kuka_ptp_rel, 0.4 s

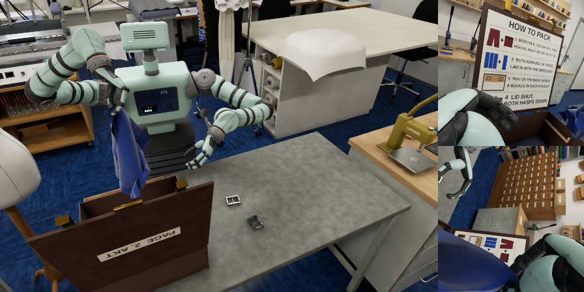R joints 115 57 -53 86 115 -103 19, 545 -128 552, 50 -31 -81, 52 85 -1, 0, tips 8 36 104, 18 36 103, 3 41 106. L joints 60 58 -37 112 82 -48 97, 535 59 329, -2 -88 -47, -100 3 -1, 40, tips 13 -13 104, 18 -66 105, 3 -66 105. Torso joints 258. Base. Camera 1261 -24 935, -77 20 -61, 27 96 -2

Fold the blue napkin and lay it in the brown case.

R: PTP_REL {A1 -3.11, A2 0.28, A3 4.83, A4 -1.92, A5 3.84, A6 2.34, A7 -11.84}
L: PTP_REL {A1 -2.96, A2 -0.47, A3 0.46, A4 -0.06, A5 -1.11, A6 2.91, A7 -1.81}
L: GRIP(39.6)
